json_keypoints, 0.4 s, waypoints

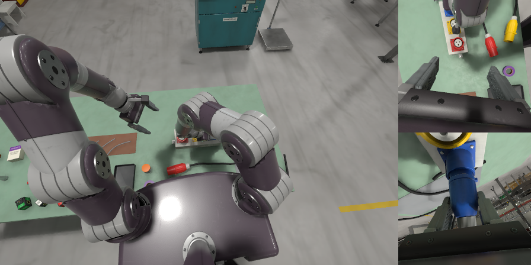R 414 -165 144, 18 -74 -65, 94 -5 32, 49. L 410 124 341, 1 -42 -91, -90 40 -19, 94. Camera 15 -12 910, 47 -8 -88, -16 -99 0
{"right": {"points": [392.4, -76.4, 222.5, 381.7, -163.0, 133.3, 446.5, -166.7, 155.4]}, "left": {"points": [408.7, 174.8, 450.0, 358.5, 147.0, 330.1, 460.8, 101.7, 352.1]}}

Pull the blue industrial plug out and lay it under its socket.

{"right": {"points": [386.8, -71.8, 232.8, 380.8, -160.7, 147.2, 436.3, -162.8, 165.5]}, "left": {"points": [406.1, 175.3, 450.2, 356.3, 147.5, 330.2, 458.6, 102.2, 352.4]}}
